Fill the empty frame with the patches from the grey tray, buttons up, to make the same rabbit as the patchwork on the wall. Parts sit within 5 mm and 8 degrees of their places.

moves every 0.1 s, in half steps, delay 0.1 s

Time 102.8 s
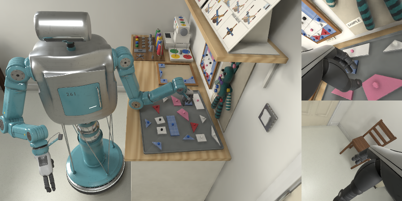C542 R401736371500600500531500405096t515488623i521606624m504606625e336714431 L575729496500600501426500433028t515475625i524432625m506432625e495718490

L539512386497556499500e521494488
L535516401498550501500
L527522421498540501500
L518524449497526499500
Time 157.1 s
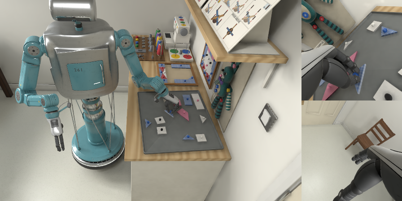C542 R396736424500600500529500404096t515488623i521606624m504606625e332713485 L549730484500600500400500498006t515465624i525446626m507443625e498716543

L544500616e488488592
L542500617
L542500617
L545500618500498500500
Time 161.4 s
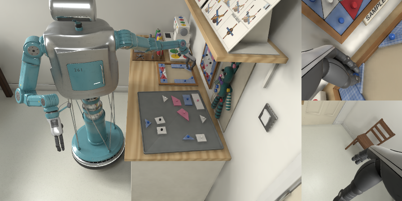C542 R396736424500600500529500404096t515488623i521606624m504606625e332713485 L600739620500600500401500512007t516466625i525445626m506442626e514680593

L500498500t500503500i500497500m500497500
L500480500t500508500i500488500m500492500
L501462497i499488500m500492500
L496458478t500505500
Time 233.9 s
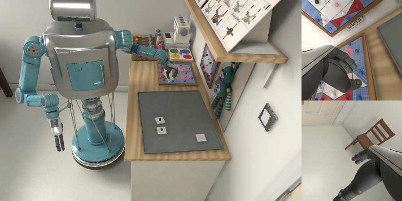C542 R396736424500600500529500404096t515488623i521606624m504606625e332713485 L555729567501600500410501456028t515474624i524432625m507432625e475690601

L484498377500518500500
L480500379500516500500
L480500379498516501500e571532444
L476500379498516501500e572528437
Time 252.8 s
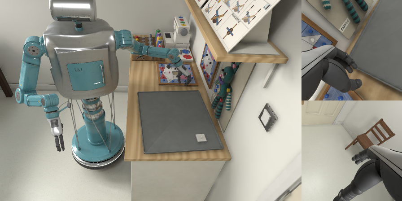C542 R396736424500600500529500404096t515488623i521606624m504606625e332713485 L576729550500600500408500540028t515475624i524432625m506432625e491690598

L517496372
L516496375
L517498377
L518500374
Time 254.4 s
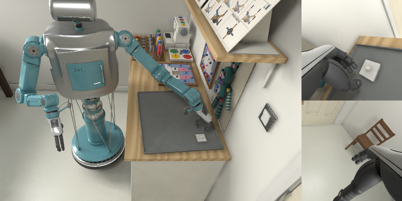C542 R396736424500600500529500404096t515488623i521606624m504606625e332713485 L591733445500600500408500539028t515475624i524432625m506432625e529689516

L499522470
L497516488
hold
hold
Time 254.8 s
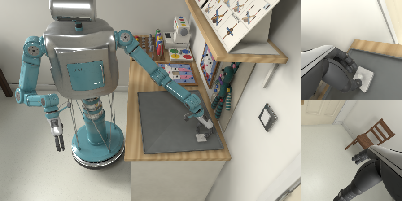C542 R396736424500600500529500404096t515488623i521606624m504606625e332713485 L591735441500600500408500540028t515475624i524432625m506432625e527688511

hold
hold
L500516500t500497500i500502500m500502500
L502528499t500495500i500505500m500505500
L501528497
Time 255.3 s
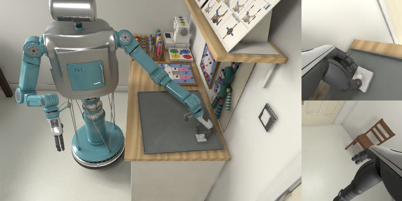C542 R396736424500600500529500404096t515488623i521606624m504606625e332713485 L591737441500600500408500540027t515474624i524432625m506432625e527688511

L499516498t500496500i499505500m500505500
Lt500497500i499505500m500505500
L501502502t500497500i500505500m500505500
Lt500497500i500505500m500505500
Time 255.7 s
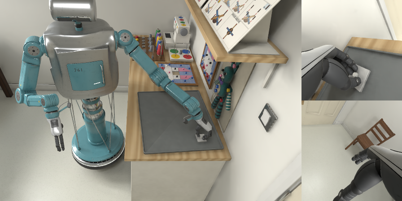C542 R396736424500600500529500404096t515488623i521606624m504606625e332713485 L591741441500600500408500540015t515469624i524439625m506439625e526689511

Lt500496500i500505500m500505500
Lt500496500i500505500m500505500
Lt500501500m501500500
Lt500497499i499502499m500501499
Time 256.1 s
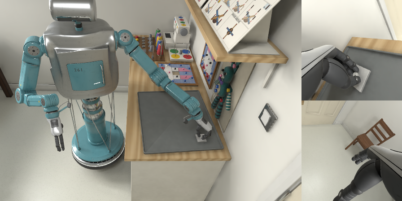C542 R396736424500600500529500404096t515488623i521606624m504606625e332713485 L591741441500600500408500540008t515466625i524444626m506444626e526688511

L500500500t500494498m500502498
L500490500t500492498i499502499m500504499
L500476500t500495499m500503499
L499462507
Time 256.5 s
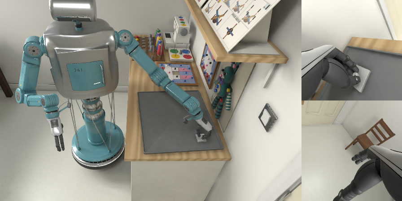C542 R396736424500600500529500404096t515488623i521606624m504606625e332713485 L591740441500600500408500540007t515466624i524444626m506444625e526688511

L498456519
L496466542
L491478566
L487490595501502502500
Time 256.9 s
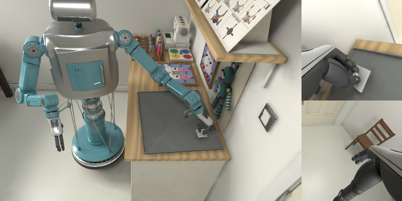C542 R396736424500600500529500404096t515488623i521606624m504606625e332713485 L590732445500600500408500540007t515466624i524444626m506444625e529689517

L485494613t501494499
L485496622t501494498
L485496622500502500500
L483496623
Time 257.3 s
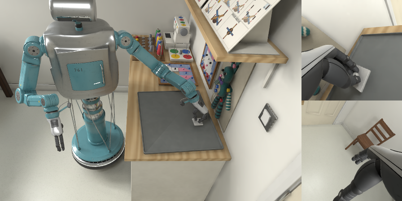C542 R396736424500600500529500404096t515488623i521606624m504606625e332713485 L587730470500600500409500541007t516466624i524444626m506444625e529694547

L484498625
L486500624501502502500
L486500624
L486500624
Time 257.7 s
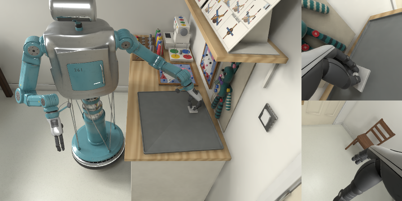C542 R396736424500600500529500404096t515488623i521606624m504606625e332713485 L584730493500600499409500542007t516466624i524444626m506444625e524694565

L486500624
L486502624503502501500
L486502624
L484500625
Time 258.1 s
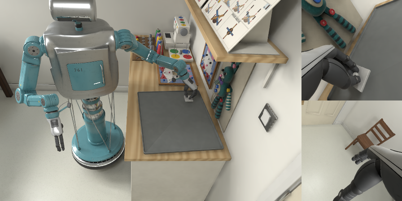C542 R396736424500600500529500404096t515488623i521606624m504606625e332713485 L581729519500600499410500543007t516466624i524444626m506444625e511694583

L483500623500500500500
L485502622500502500500
L485502622
L485502622
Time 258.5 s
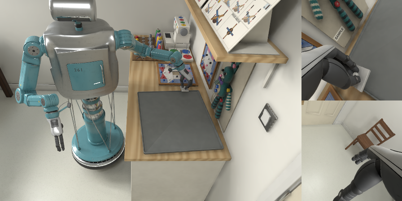C542 R396736424500600500529500404096t515488623i521606624m504606625e332713485 L577730548500600500410500544007t516466624i524444626m506444625e493689599

L485502622
L485502622502502499500e453484522
L485504622e459494513
L485504622500502500500e469492510
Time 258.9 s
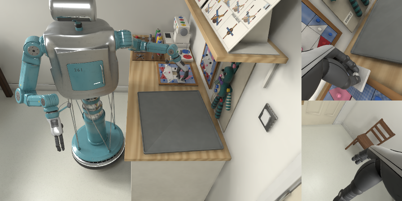C542 R396736424500600500529500404096t515488623i521606624m504606625e332713485 L574730571500600500411500545007t516466624i524444626m506444625e485685603

L486504620
L487506604
L490508582
L494514552
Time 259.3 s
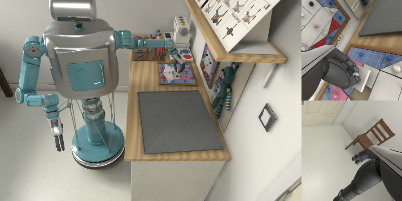C542 R396736424500600500529500404096t515488623i521606624m504606625e332713485 L571731595500600499411500546007t516466624i524444626m506444625e480683606

L497520526
L498514510
Lt499495499
hold
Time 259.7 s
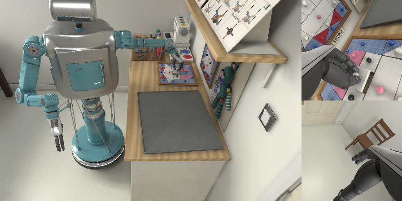C542 R396736424500600500529500404096t515488623i521606624m504606625e332713485 L570734603500600500411500546007t516466624i524444626m506444625e480683606

hold
L499508498502506499500
L499518498501510497500
L500522500
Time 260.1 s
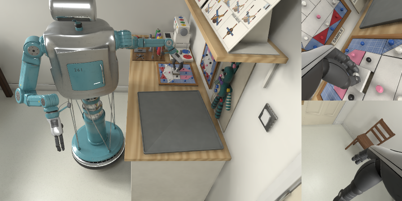C542 R396736424500600500529500404096t515488623i521606624m504606625e332713485 L570734603500600500412500547007t515466624i524444626m506444625e480683605

L500522500
L500516500
L500510500
L500506500
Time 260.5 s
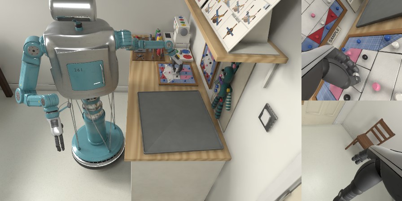C542 R396736424500600500529500404096t515488623i521606624m504606625e332713485 L570738603501600500413501550007t515466624i524444626m506444625e480685604

L500506500
hold
L500502500
hold
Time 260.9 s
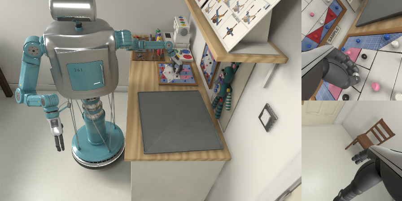C542 R396736424500600500529500404096t515488623i521606624m504606625e332713485 L570739603501600500413501549007t515466624i524444626m506444625e481685604

hold
Lt500497499i500501499m500502499
L500500500t500501500i500501500m500501500
Li500499500m500499500
Lt500502500i500498500m500498500
Lt500502500i500497500m500497500
L500498500t500503500i500497500m500497500
L500480500t500509500i500490500m500490500
L498458501t500513500i500486500m500486500
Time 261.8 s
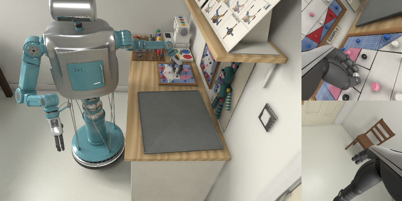C542 R396736424500600500529500404096t515488623i521606624m504606625e332713485 L570739603501600500413501549013t515469624i524441626m506441626e481685604

L486436509t500516500i500482500m500483500e487486510
L469420519t500512500i500486500m500486500e473490508
L447416529t500507500e461500503
L432420539e460512495
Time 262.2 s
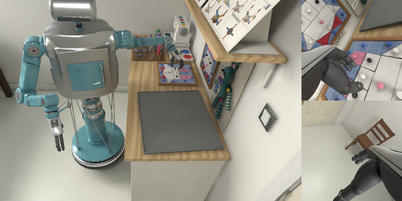C542 R396736424500600500529500404096t515488623i521606624m504606625e332713485 L567727605501600500413501549046t515484624i524423626m507423626e477683606

L427434541e465522488
L432450539498502501500e473518489
L449468528e484514490
L467480520e490508494
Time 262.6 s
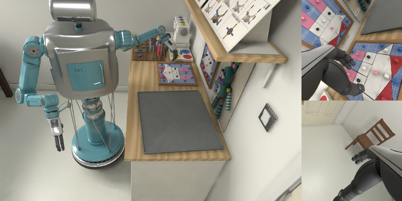C542 R396736424500600500529500404096t515488623i521606624m504606625e332714485 L553712613502600500413501550053t515487624i524420626m507420626e469686604

L486492509e495502498
hold
L500500500
hold
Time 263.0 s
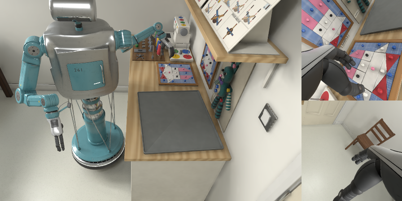C542 R396736424500600500529500404096t515488623i521606624m504606625e332713485 L548710615501600500413501550053t515487624i524420626m507420626e468687604

hold
hold
hold
hold
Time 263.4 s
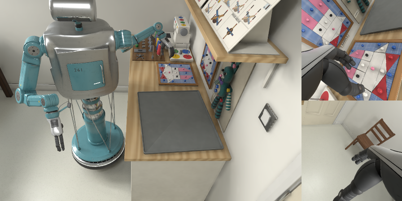C542 R396736424500600500529500404096t515488623i521606624m504606625e332713485 L548710615501600500413501550053t515487624i524420626m507420626e468687604

hold
hold
hold
hold
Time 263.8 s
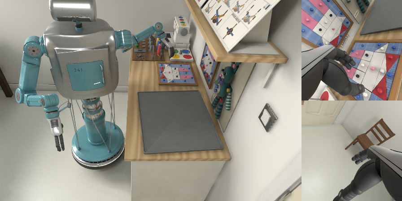C542 R396736424500600500529500404096t515488623i521606624m504606625e332713485 L548710615501600500413501550053t515487624i524420626m507420626e468687604

done
